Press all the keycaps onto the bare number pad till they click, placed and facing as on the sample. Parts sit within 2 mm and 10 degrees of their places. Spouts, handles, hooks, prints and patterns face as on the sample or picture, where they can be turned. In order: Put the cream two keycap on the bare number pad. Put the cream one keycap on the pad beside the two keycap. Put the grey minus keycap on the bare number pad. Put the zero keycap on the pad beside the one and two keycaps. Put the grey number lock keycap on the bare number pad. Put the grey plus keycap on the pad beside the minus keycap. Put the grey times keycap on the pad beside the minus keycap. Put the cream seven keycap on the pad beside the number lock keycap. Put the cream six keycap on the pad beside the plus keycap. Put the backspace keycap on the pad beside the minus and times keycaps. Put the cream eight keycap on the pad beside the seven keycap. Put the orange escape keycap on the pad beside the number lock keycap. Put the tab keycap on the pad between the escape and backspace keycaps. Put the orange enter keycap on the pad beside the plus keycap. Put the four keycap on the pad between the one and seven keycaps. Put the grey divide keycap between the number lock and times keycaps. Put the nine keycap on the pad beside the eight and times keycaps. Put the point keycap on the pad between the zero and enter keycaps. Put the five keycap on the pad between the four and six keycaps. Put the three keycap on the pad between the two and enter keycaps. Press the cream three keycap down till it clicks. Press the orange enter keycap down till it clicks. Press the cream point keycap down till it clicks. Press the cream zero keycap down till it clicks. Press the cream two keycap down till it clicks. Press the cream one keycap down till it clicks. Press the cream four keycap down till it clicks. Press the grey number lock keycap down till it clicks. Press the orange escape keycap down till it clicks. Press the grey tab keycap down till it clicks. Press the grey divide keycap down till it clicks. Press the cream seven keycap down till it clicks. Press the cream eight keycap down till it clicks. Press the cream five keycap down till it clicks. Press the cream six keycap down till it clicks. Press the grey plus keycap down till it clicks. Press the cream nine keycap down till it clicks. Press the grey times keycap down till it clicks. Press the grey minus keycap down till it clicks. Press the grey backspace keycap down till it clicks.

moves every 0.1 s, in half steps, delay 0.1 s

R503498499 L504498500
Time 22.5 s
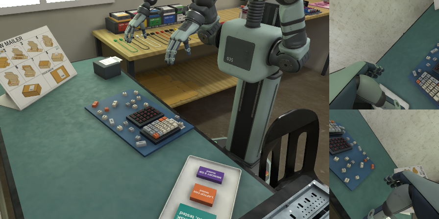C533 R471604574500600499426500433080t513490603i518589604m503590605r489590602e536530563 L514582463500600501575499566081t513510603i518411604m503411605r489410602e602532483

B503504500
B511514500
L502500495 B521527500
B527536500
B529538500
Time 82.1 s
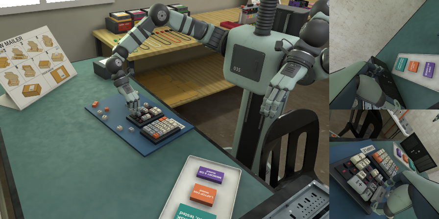C533 R471653488500600500568500427021t513515604i513563605m505536558r492534552e498566539 L576591403500600501575499566081t513510603i518411604m503411605r489410602e659549425

hold
hold
R502508501500502500500t500502500i500498500
R500518500t500499500i500499500
R500518500500502500500i500501500
R499510502
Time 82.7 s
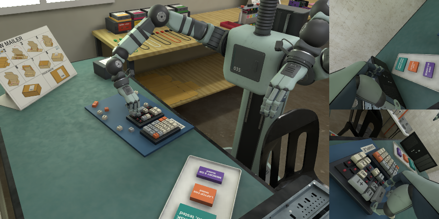C533 R471655487500600500567500426023t513514605i513563605m505536558r492534552e497568539 L576591403500600501575499566081t513510603i518411604m503411605r489410602e659549425

Rt500499500i500501500
Ri500502500
R502498501t500496500i500504500
R502496501
R502488501m500500502r500500502
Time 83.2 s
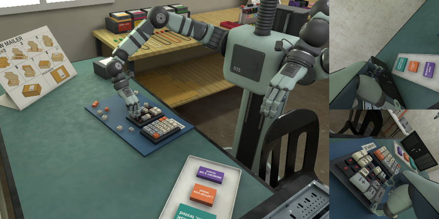C533 R471656488500600500567500425027t512512604i513566605m505536558r492534552e497568539 L576591403500600501575499566081t513510603i518411604m503411605r489410602e659549425

R502480501
R502476501m500500503r500500502
R504478502r500500502
R503486503m500500502
hold
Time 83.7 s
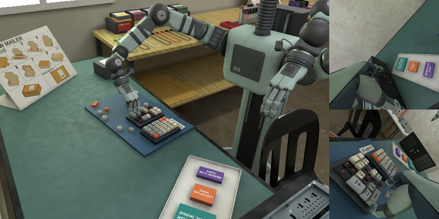C533 R471651487500600500567500425029t512510604i513568605m505536561r492534554e498565540 L576591403500600501575499566081t513510603i518411604m503411605r489410602e659549425

hold
R500500500
hold
R502498501500502500500t500502500i500498500
R495496502500508500500t500505500i500495500
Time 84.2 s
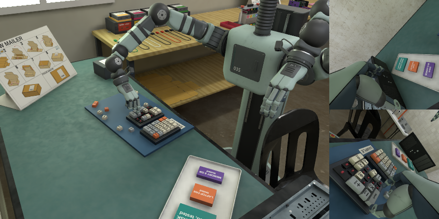C533 R471651487500600500567500425029t512510604i513568605m505536562r492534555e498565540 L576591403500600501575499566081t513510603i518411604m503411605r489410602e659549425

R483492504500518500500
R458492506500542500500t500505500i500495500
R431494509499568502500t500504500i500495500
R411496509499586502500t500504500
R404500510499594502500t500506499i500494499
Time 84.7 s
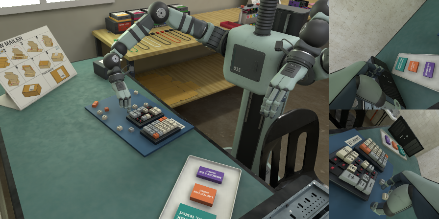C533 R459650488500600500531500405019t513516605i513561605m505536562r492534555e497565546 L576591403500600501575499566081t513510603i518411604m503411605r489410602e659549425

R413514510499586502500t500501500i500499500
R431530507499570502500t500502500i500498500
R459542504499544502500t501509498i501491498m500500498r500500499
R484544502499518502500t500499500i499501500m500501500r500500501
R495528502m500500501
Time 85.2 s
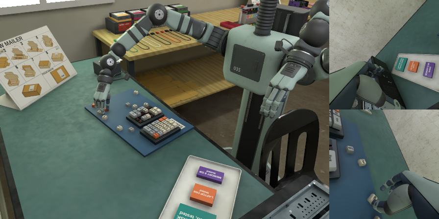C533 R440659490500600500469500405008t513524603i514554604m505536561r492534555e495570545 L576591402500600501575499566081t513510603i518411604m503411605r489410602e659549425

Rt499495501i499506501r500500501
R504498500500500500500m500500501
hold
R502500501t500502500i500499500
R500508500t500506500i500496500
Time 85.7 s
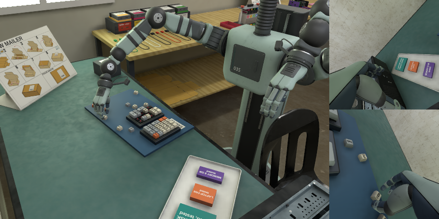C533 R440660490500600500469500405016t512519604i513560605m505536563r492534556e495571545 L576591403500600501575499566081t513510603i518411604m503411605r489410602e659549425

R500514500
R500512500t500505500i500496500
R501506503502502501500t500504500i500496500
Rt500504500i500496500
R502500501500500500500t500504500i500495500
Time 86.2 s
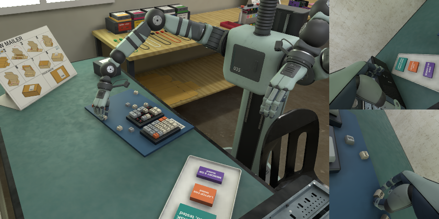C533 R440662490500600501468501405007t513526604i513555605m505536563r492534556e494572544 L576591403500600501575499566081t513510603i518411604m503411605r489410602e659549425

R502500501t500502499i500498499
R502496501t501504499i501496499m500500498r500500498
R504480502t501506499i501495499m500500497
R510460502500504500500r500500497e510470513
R535448500500510500500m500500497
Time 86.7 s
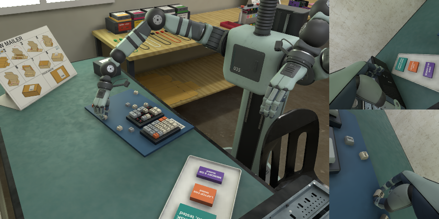C533 R440660490500600500468500405006t513527605i513554606m505537561r492534554e495569546 L575592403500600501575499566081t513510603i518411604m503411605r489410602e659549425

R560446498500518500500
R582466497500528500500m500500498r500500498
R597488497500534500500
R606498497502534501500
R606500497502534501500
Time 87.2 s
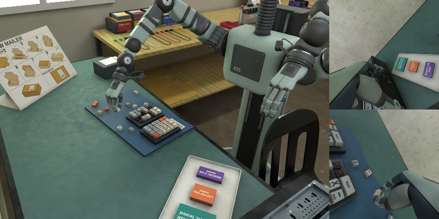C533 R460651489500600500446500416006t513527605i513554606m505537558r492534551e506550547 L576591403500600501575499566081t513510603i518411604m503411605r489410602e659549425

R601500499500532500500
R588502499500530500500
R561504501500520500500
R533504499500510500500
R513504499
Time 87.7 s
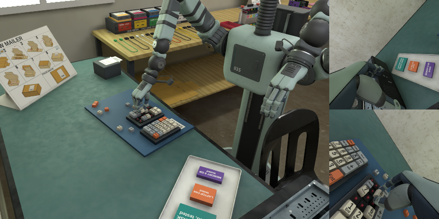C533 R483652489500600500427500431006t513527605i513554606m505537558r492534551e515543539 L576591402500600501575499566081t513510603i518411604m503411605r489410602e659549425

R505502502
hold
hold
R502510501t500504499i500496499
R504520502500496500500t500501500i500499500
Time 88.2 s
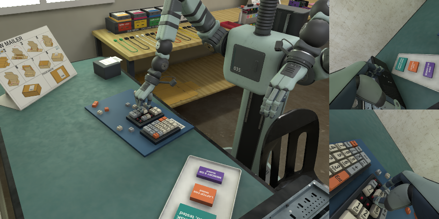C533 R484652488500600500427500432006t513527605i513554606m505537558r492534551e515543538 L576591402500600501575499566081t513510603i518411604m503411605r489410602e659549425

R504518502t500499500i500501500
R502510501
Rt500499500i500501500
Rt500499500i500501500
R501498503t500497500i500503500
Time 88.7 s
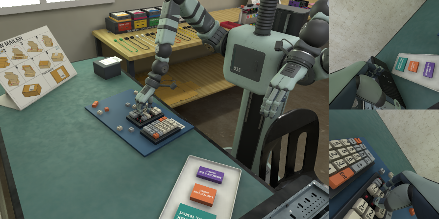C533 R484656488500600500428500431008t513525605i513556606m505537558r492534551e513545537 L576591402500600501575499566081t513510603i518411604m503411605r489410602e659549425

R501496503t500493500i500506500m500500501r500500501
R501488503i500504500m500500502r500500503
R496478505500502500500t500496499m500499503
R477476512500506500500i500499499m500500503r500500503
R454480521498514499500
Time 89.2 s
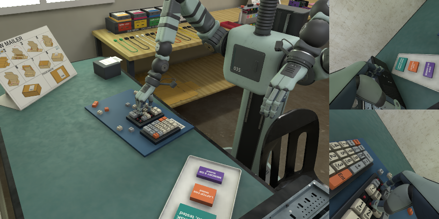C533 R483653489500600501427500432017t512519605i513561606m505536560r492534554e515543539 L576591402500600501575499566081t513510603i518411604m503411605r489410602e659549425

R419488534498524499500
R390496546500532500500m500500501
R376500553500536500500r500500501
R376502555499536502500m500500501
R391512548499532502500
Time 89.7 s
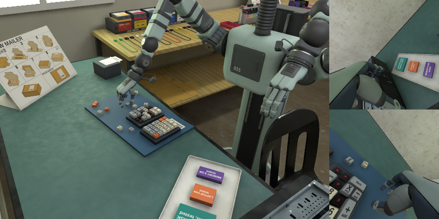C533 R456651500501600500411500454016t512519604i513560605m505536562r492534555e508548544 L576591402500600501575499566081t513510603i518411604m503411605r489410602e659549425

R413524538500526500500
R448536525502516501500
R478540510
R495524502
R502506501499500502500
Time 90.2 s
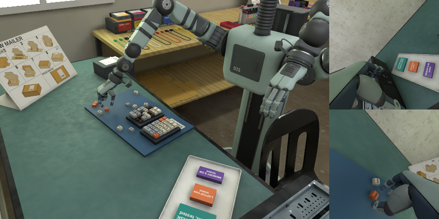C533 R439660507501600501405501469016t512519604i513560605m505536562r492534556e501558542 L576591402500600501575499566081t513510603i518411604m503411605r489410602e659549425

hold
hold
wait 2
R500498500
hold
hold
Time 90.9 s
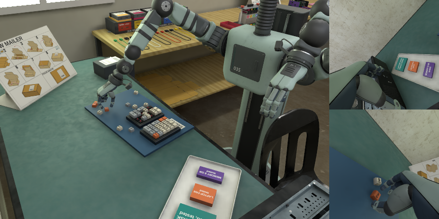C533 R439660506500600500405500469016t512519604i513560605m505536562r492534556e501558542 L576591403500600501575499566081t513510603i518411604m503411605r489410602e659549425

hold
R500508500t500503500i499498500
R500518500t500504500i499497500
R500516500t500504500i500496500
R502508501t500504500i500496500
Rt500503500i500496500
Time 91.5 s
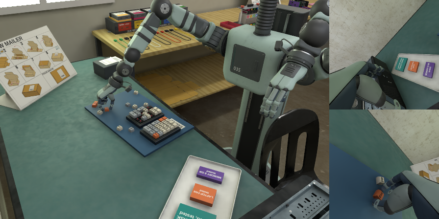C533 R439663506500600500405500469011t513523604i513556605m505536562r492534556e500560541 L576591402500600501575499566081t513510603i518411604m503411605r489410602e659549425

Rt500503500i500496500
Rt500503500i501495500
R502496501t500503500i501495500
R504480502500502500500t500502499i500497499r500500499
R509462495500506500500t500503499i500497499m500500498r500500498
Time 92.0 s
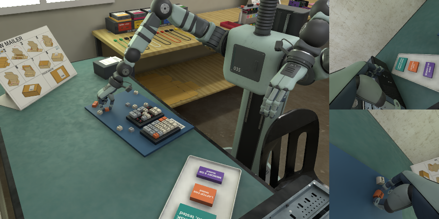C533 R439661506500600500405500469007t513525605i513553606m505536562r492534556e501559541 L576591403500600501575499566081t513510603i518411604m503411605r489410602e659549425

R529448480500524500500t500506499i500495499m500500497r500500497
R553444464500542500500i501495499
R575462448499560502500m500500497r500500498
R591484437499576502500
R598496432502582501500
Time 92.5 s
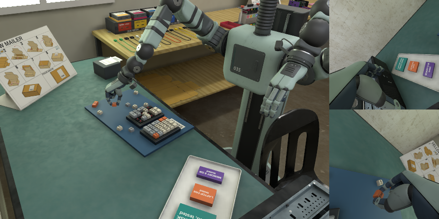C533 R458651493500600500402500521006t512525605i513553606m505537558r492534552e513551526 L576591402500600501575499566081t513510603i518411604m503411605r489410602e659549426

R596498431500580500500
R592502435499576502500
R583504445500568500500
R558504462498548499500
R532504481498526499500t501505499m500500499r500501499
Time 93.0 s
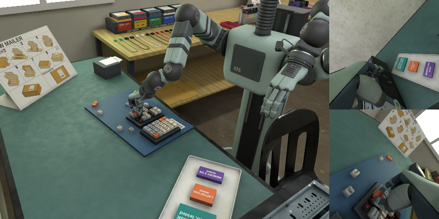C533 R478651479500600500429500571006t512525605i513553606m505537558r492534552e525561504 L576592402500600501575499566081t513510603i518411604m503411605r489410602e659549426

R513504495500510500500
hold
hold
hold
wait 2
R498498504
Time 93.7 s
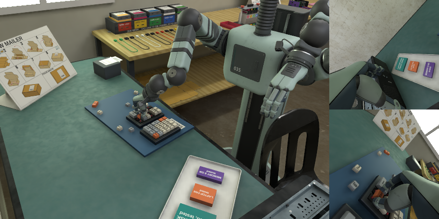C533 R480652478500600500432500574006t513525605i513553606m505537557r492535551e526562502 L576592402500600501575499566081t513510603i518411604m503411605r489410602e659549426

R498498505
hold
hold
hold
R501512503500502500500t501503499i500498499
R499524502t500501500i500499500
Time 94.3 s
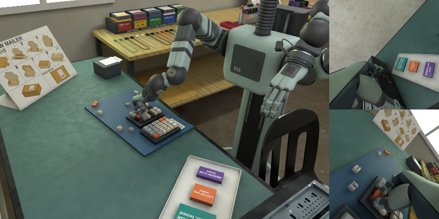C533 R479652478500600500433500574006t513525605i513553606m505537557r492535551e526563502 L576591402500600501575499566081t513510603i518411604m503411605r489410602e659549425

R500522500500502500500t500499500i500501500
R501512503
R501504503t500499500i500501500
Rt500498500i500501500
Rt500495500i500505500
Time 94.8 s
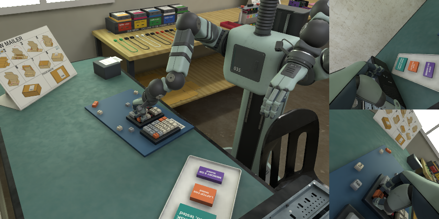C533 R479656478500600500434500575009t513524605i513554606m505537557r492535551e525565501 L576592402500600501575499566081t513510603i518411604m503411605r489410602e659549426

R501498503t500495500i500506500m500500502r500499502
R501488503i500504500m500500504r500499503
R497478501m500500504r500499503
R489476491m500500503r500500502
R477480477r500500502
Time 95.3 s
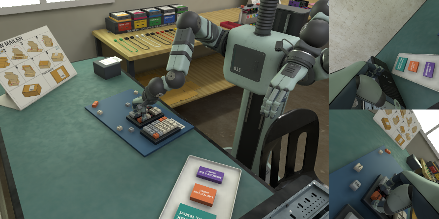C533 R479653478500600500434500575016t513519605i513560606m506536561r492534554e526564501 L576591402500600501575499566081t513510603i518411604m503411605r489410602e659549426

R467500466498498499500
R462520462
R473534473500498500500m500500501
R488536488
R498522499
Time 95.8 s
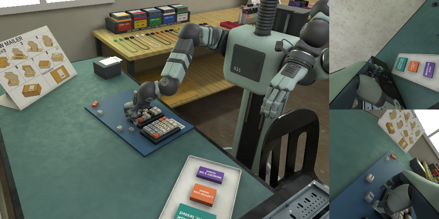C533 R471658469501600501433500574016t513519605i513560606m506536562r492534556e527577494 L576592402500600501575499566081t513510603i518411604m503411605r489410602e659549426

hold
hold
hold
R498512504t500503500i500497500
R500524504500498500500t500506500i500494500
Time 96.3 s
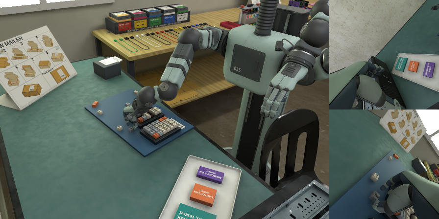C533 R471660469500600500433500574016t513519605i513560606m506536563r492534556e527579494 L576591402500600501575499566081t513510603i518411604m503411605r489410602e659549426

R500520504t500506500i500494500
Rt500506500i500493500
R501500503t500506500i500493500
Rt500502499i500497499
Rt500505498i501494498m500500499r500500499
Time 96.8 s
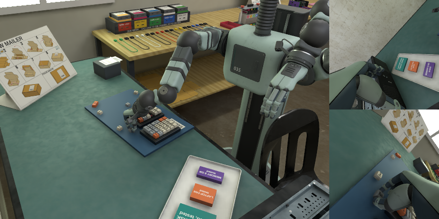C533 R471663469500600500432500573007t513525605i513553607m506536563r492534556e526580494 L576591402500600501575499566081t513510603i518411604m503411605r489410602e659549426

R501498503m500500497r500500497
R500480504500498500500t500508498i501493498
R501462507500492500500t501507499m500500497
R503448512500476500500m500500498r500500498
R505444518500456500500
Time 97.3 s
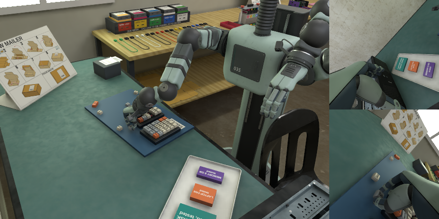C533 R471658469500600501428500569006t512525605i513552606m506537559r492534553e526571497 L576592402500600501575499566081t513510603i518411604m503411605r489410602e659549426

R507462523500436500500
R508486526500420500500
R510498526501414498500
R512500527501414498500
R511500529501414498500
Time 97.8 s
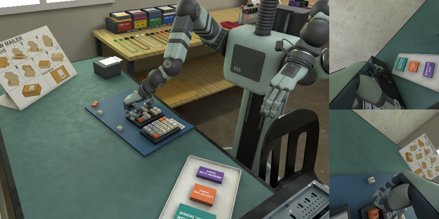C533 R473651475500600501400500507006t513525605i513552606m506537558r492534551e523550514 L576591402500600501575499566081t513510603i518411604m503411605r489410602e659549425

R509502528501416498500
R511504525500420500500
R510504522500428500500e456496581
R506504516500450500500e464504561
R502504510500472500500e480506531
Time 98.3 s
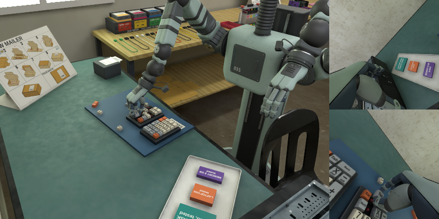C533 R476652481500600500420500439006t513525605i513552606m506537558r492534551e514546534 L576591402500600501575499566081t513510603i518411604m503411605r489410602e659549425

R502502505501486498500e492504509
hold
hold
hold
R502510501t500505499i501495499m500500499
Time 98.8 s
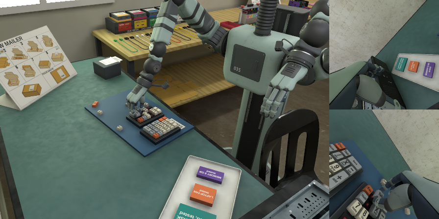C533 R476652482500600500427500432006t513525605i513552606m506537558r492534551e513546536 L576592402500600501575499566081t513510603i518411604m503411605r489410602e659549425

R503520499t500502500i500498500
R503518499t500499500i500501500m500500501
R502510501m500500501
R502504501t500499500
Rt500499500i500501500
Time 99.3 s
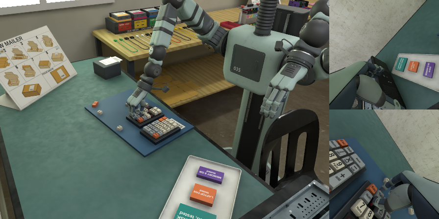C533 R476656482500600500426500432009t513524605i513553606m506537559r492534551e511548534 L576592402500600501575499566081t513510603i518411604m503411605r489410602e659549425

Rt500497500i499503500
R499496502t500494499i499507499m500500501r500500501
R499488502t500495499m500500502r500500503
R498478504500502500500t500497500i500504500
R487476514500508500500m500500502r500500503
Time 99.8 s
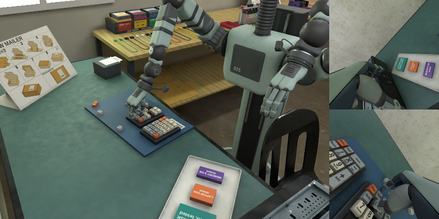C533 R476654481500600500426500432017t512518604i512560605m506537560r492534553e512547535 L576591402500600501575499566081t513510603i518411604m503411605r489410602e659549425

R469480526500518500500t500501500
R442488542498530499500
R420496557500538500500m499500501
R411500564499544502500
R410498565499546502500
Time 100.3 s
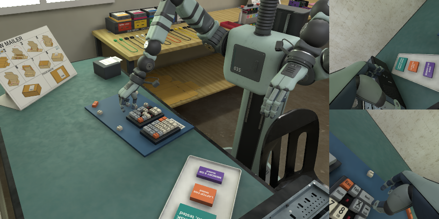C533 R461651492500600500412500453017t513519605i512560606m505536562r492534555e510548539 L576591402500600501575499566081t513510603i518411604m503411605r489410602e659549425

R410496565500546500500
R410498565500546500500
R408498565499546502500
R411502564501544503500
R423512556500540500500
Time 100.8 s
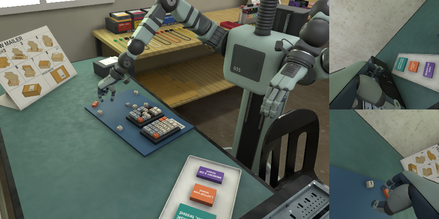C533 R435651509500600500400500496017t513519605i513560606m505536562r492534555e503556539 L576591403500600501575499566081t513510603i518411604m503411605r489410602e659549425

R439526545500532500500
R464536528501518503500
R486540511501508503500
R498524504
hold
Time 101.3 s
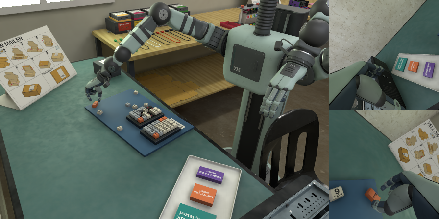C533 R424660517500600500401500517017t513519605i513560606m505536562r492534555e498566537 L576591403500600501575499566081t513510603i518411604m503411605r489410602e659549425

hold
R502498501
hold
hold
R503498499
hold
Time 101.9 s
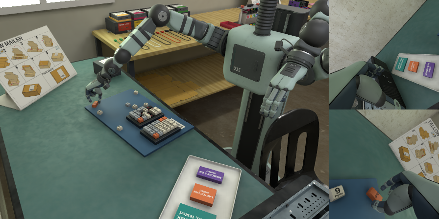C533 R424660517500600500401500516017t513519605i513560606m505536562r492534555e498566537 L576591403500600501575499566081t513510603i518411604m503411605r489410602e659549425

R503498499
hold
hold
hold
R501510503t500504500i500495500
R499520502t500505500i500493500
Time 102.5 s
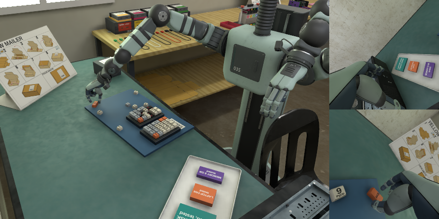C533 R424660517500600500401500516016t513519605i513560606m505536562r492534555e498567537 L576591403500600501575499566081t513510603i518411604m503411605r489410602e659549425

R500516500t500505500
R500506500t500504500i500493500
Rt500504500i501493500
Rt500505500i501492500
Rt500503499i501494498
